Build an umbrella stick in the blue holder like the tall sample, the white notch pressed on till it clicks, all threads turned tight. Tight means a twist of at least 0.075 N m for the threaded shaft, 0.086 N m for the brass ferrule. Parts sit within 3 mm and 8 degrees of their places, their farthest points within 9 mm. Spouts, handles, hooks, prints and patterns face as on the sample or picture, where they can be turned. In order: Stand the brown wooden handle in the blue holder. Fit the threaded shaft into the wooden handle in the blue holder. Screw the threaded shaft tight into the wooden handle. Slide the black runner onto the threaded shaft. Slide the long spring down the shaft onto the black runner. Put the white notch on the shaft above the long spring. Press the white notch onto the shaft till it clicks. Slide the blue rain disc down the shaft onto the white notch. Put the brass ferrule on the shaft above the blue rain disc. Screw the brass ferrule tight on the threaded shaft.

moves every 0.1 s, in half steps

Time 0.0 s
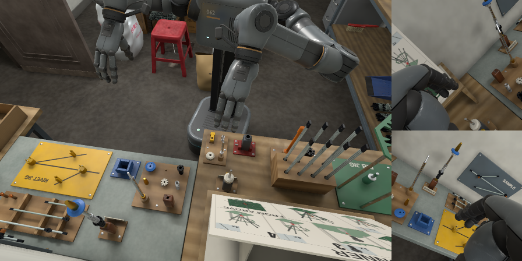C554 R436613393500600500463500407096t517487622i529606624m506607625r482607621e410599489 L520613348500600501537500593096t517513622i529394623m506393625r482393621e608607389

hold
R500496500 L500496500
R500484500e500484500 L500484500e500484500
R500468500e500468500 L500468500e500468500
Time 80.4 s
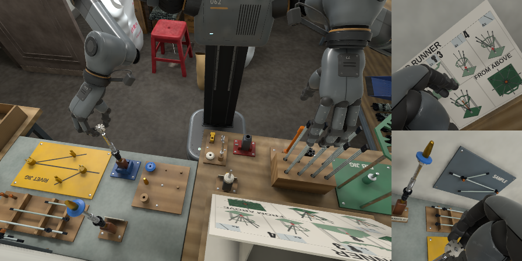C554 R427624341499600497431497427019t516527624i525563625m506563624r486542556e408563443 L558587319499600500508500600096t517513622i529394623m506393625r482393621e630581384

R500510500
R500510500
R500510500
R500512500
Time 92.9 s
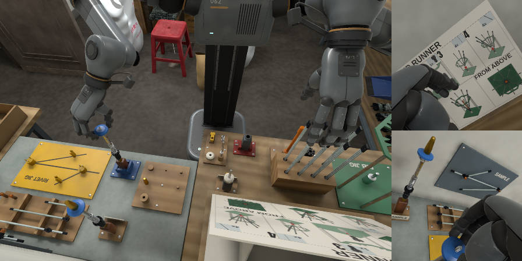C554 R427626341500600498431498427032t516520623i526569625m506569625r486543557e407564443 L558587319499600500508500600096t517513622i529394623m506393625r482393621e630581384

hold
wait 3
R500500500t501510499i500495499m500495499
R500500500500498500500t500503500i500498500m500498500
Rt500499500i500501500m500501500
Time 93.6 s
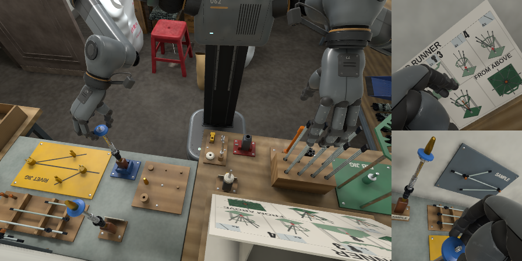C554 R427626341500600498432498427033t516520624i526569625m506569625r486543557e407564443 L558587319499600500508500600096t517513622i529394623m506393625r482393621e630581384

Rt500499500i500501500m500501500
Rt500498500i500502500m500502500
R500498500t500498500i500503500m500503500
R502486498t500496500i500505500m500505500
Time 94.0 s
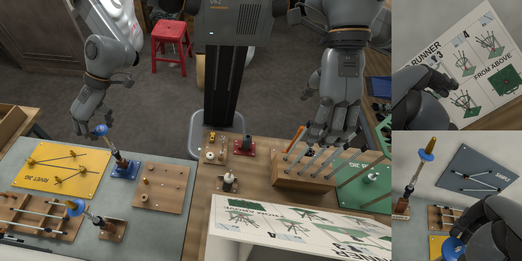C554 R427626341500600498432498427038t516517624i526572625m506572625r486543557e407564443 L558587319499600500508500600096t517513622i529394623m506393625r482393621e630581384

R508476492500502500500t500497500i500505500m500505500r500499502
R526488474t501500500r500499505
R547510457r500499505
R559542447500500502500r500499505
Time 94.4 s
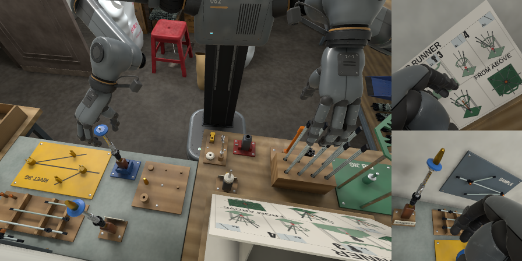C554 R434625334500600498431498427044t517516624i526576625m506576625r487541561e408567436 L558587319500600500508500600096t517513622i529394623m506393625r482393621e630581384

R561570447t500501500r500499505
R548594463t500501500r500499505
R532608482498500502500
R524614496e512550470
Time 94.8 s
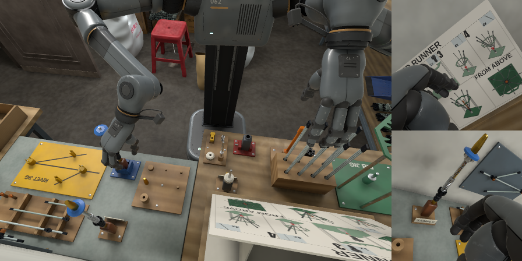C554 R444647327498600498431497427043t517517624i526576625m506576625r487540566e411579421 L558587319499600500508500600096t517513622i529394623m506393625r482393621e630581384

R520616500e514548472
R522610500498500500500
R522602498
R520578496498500500500
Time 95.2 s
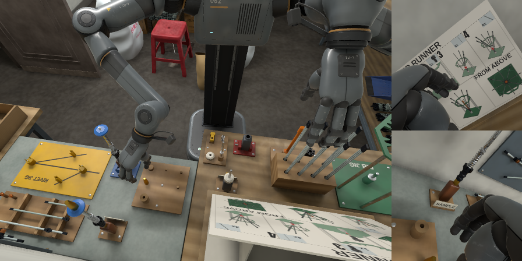C554 R449670327498600497431496427043t517517624i526576625m506576625r487540567e415591416 L558587319500600500508500600096t517513622i529394623m506393625r482393621e630581384

R514552498
R506524500
hold
R500498500
hold
R500502500t500503500i500496500m500496500
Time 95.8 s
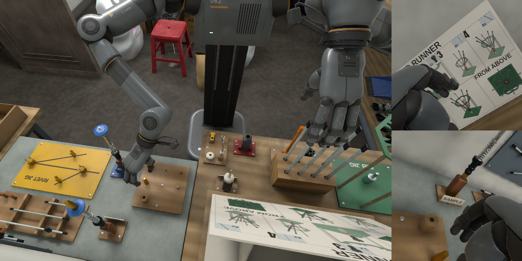C554 R450675326498600496431496427043t517517624i526576625m506576625r487540567e417595414 L558587319499600500508500600096t517513622i529394623m506393625r482393621e630581384

R500512498500500502500t500505500i499494500m500494500
R502524498500500504500t500505500i499494500
R502538500t500505500i499493500m500494500e512516486
R500546500t500505500i499493500m500494500
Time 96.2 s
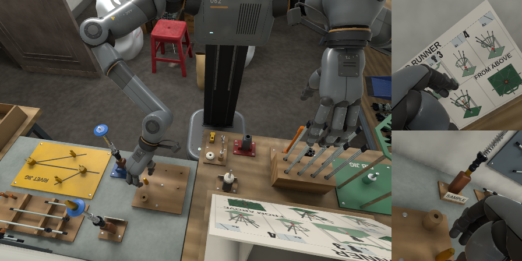C554 R450680326496600497432495427031t517522624i526570625m506570625r487540567e418598413 L558587319499600500508500600096t517513622i529394623m506393625r482393621e630581384

R500540498t500505500i499493500m500494500
R500532500t500505500i499493500m500494500
R500516500t500505500i499493500m500494500
R500504500t500505499i499493499m500494499
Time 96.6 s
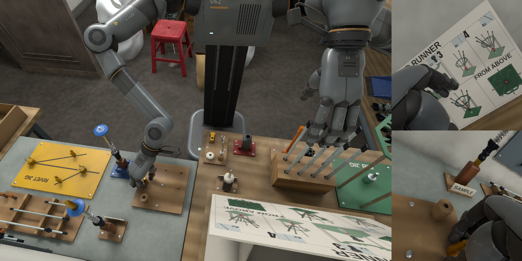C554 R450687326496600497432495427018t517528624i525561625m506563625r487540567e420601412 L558587319499600500508500600096t517513622i529394623m506393625r482393621e630581384

Rt500505499i499493499m500494499
Rt500505500i499493500m500494500
Ri500499500m500495500
Rt500501500i500498499m500499500
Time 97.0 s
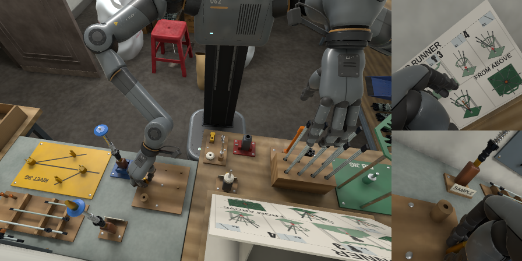C554 R450687326496600496432494427009t517531624i524556626m506557625r487540567e420601412 L558587319499600500508500600096t517513622i529394623m506393625r482393621e630581384

Rt501506498i500496498m500498498r500500498
Rt501509497i500495498m500497497r500500497
Rt501508497
R500498502t500509497i499493498m500495498r500500497
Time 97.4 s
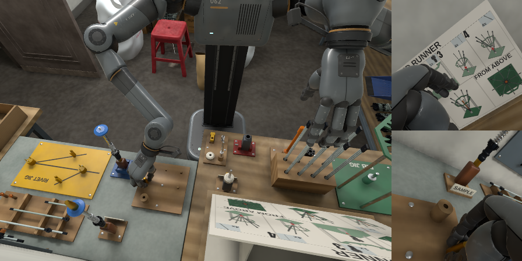C554 R450687326496600496432495427007t517532623i524556625m506557624r487540564e420601412 L558587319499600500508500600096t517513622i529394623m506393625r482393621e630581384

R500482502500492500500t500509498r500500497
R500462502500480500500
R504432506500456500500t501510498m500494498r500500497
R504408510500436502500t501510497m500495498e457418547
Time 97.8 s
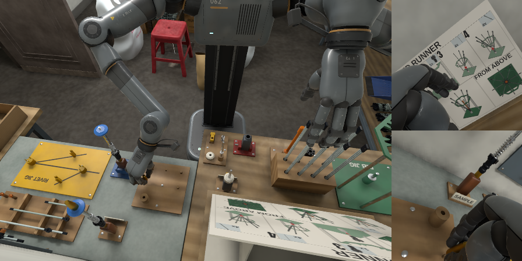C554 R451679326496600496445495416007t516532624i524555625m506557624r487540561e416595416 L558587319499600501508500600096t517513622i529394623m506393625r482393621e630581384

R500390514500420500500r500500497
R498384516500414500500t502512497m500494498r500501497
R494396516498422500500t502513496i499493497m500494497
R492414514500434498500m500493497
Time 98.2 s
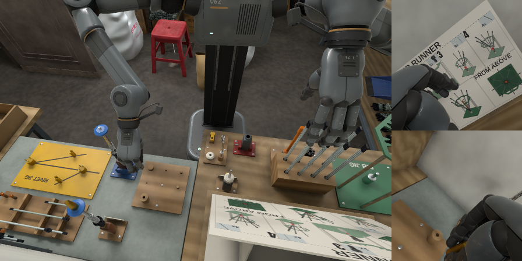C554 R450656329498600494502494400007t517532623i524555625m506556625r487541557e408575429 L558587319499600500508500600096t517513622i529394623m506393625r482393621e630581384

R490424510502440500500r500501499
R488430508500446500500t501513496e504440524
R486436510500450500500r500501499e506454516
R484438510500452500500
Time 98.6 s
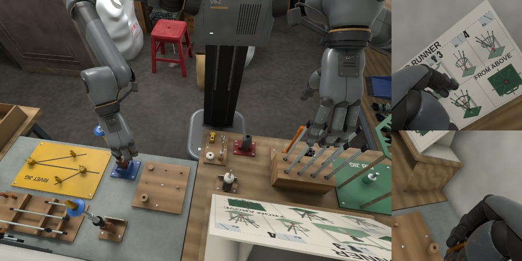C554 R447641332501600495542495409006t517533623i524555625m506556625r487542556e409563435 L558587319499600500508500600096t517513622i529394623m506393625r482393621e630581384

R484440512502450500500
R476434514502444502500
R468428518502436502500e500504492
R458426521504428500500
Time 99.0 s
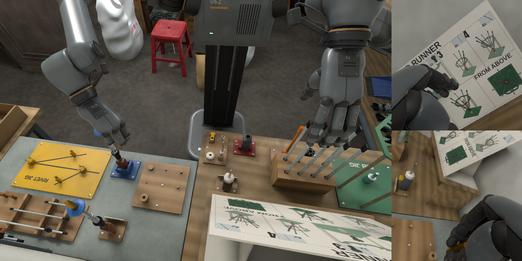C554 R442626335502600496576496435006t517533623i524555625m506556625r486542556e409562436 L558587319499600500508500600096t517513622i529394623m506393625r482393621e630581384

R442432527504420500500
R432440527502422500500
R440466523502440500500
R458488515504462502500
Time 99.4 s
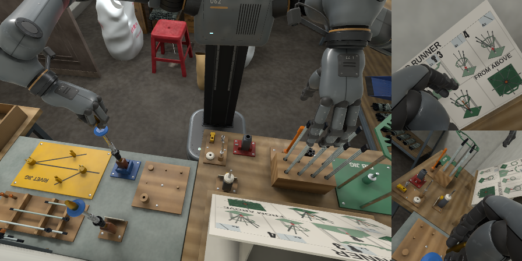C554 R429614340504600498598496483006t517533623i524555625m506556625r486542556e411563429 L558587319499600500508500600096t517513622i529394623m506393625r482393621e630581384

R480498508504482502500
Rt501512497i500494498m500494498
R500500502t501509498i500495499m500495498
hold
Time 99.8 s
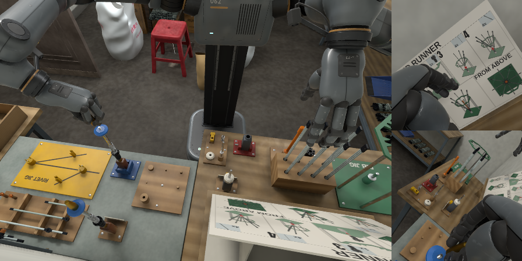C554 R427614341504600500599496491007t517532624i524555625m506556625r486542556e411564426 L558587319499600500508500600096t517513622i529394623m506393625r482393621e630581384

R500502502
R500506502t501510497
R502510502
R502512502500500502500
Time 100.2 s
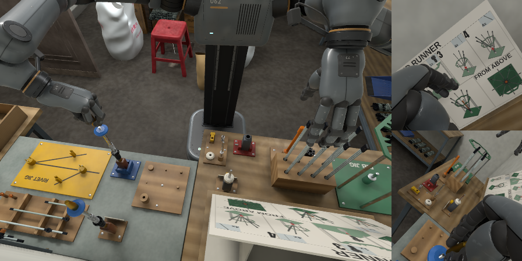C554 R427615342503600500599497490007t517532624i524555625m506556625r486542556e411564427 L558587319499600500508500600096t517513622i529394623m506393625r482393621e630581384

R502512502
R502510502
R502510504
R502510502
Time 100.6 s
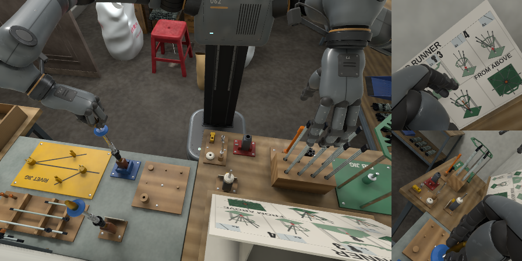C554 R427618342503600500600498491007t517532624i524555625m506556625r486542556e411565427 L558587319499600500508500600096t517513622i529394623m506393625r482393621e630581384

R502510500
R500510500
R500510502
R500512502
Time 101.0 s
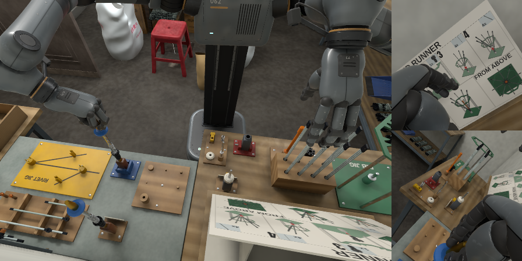C554 R428620342503600500600497491007t517532624i524555625m506556625r486542556e411565427 L558587319499600500508500600096t517513622i529394623m506393625r482393621e630581384

R500512500
R500508500
R500498500t501511497i500494497
hold
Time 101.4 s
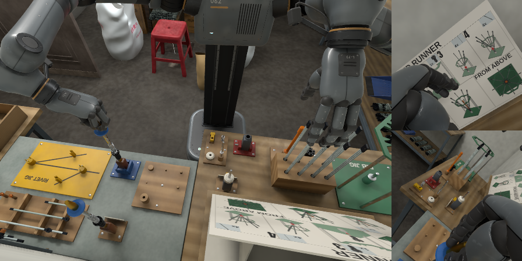C554 R428621342503600500600498491007t517532624i524555625m506556625r486542556e411566427 L558587319499600500508500600096t517513622i529394623m506393625r482393621e630581384

hold
hold
hold
R500500502
R500500500500512500500t501510497i500495498
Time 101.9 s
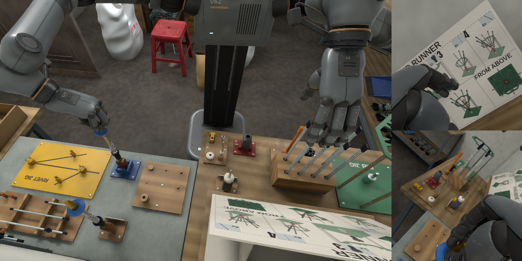C554 R428621342503600500599497489007t517532624i524555625m506556625r486542556e411566427 L558587319499600500508500600096t517513622i529394623m506393625r482393621e630581384

R500500500500540500500i500495499
R500500502500570500500
R498498504500592500500t502511497
R500500504502600500500t502512497i499493498m500494497
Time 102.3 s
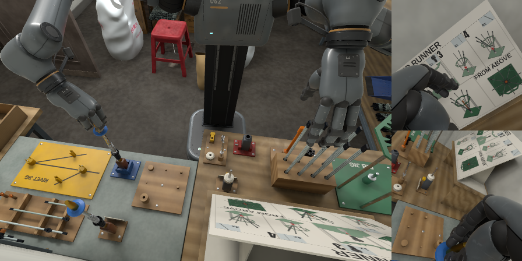C554 R427621342501600500578499438007t517532623i524555625m506556625r486542556e408562440 L558587319499600500508500600096t517513622i529394623m506393625r482393621e630581384

R502500502504594502500t502513496i499493497m500493496
R504500500508584504500
R504500498510582504500m500494497
R502500498510584502500t502514496
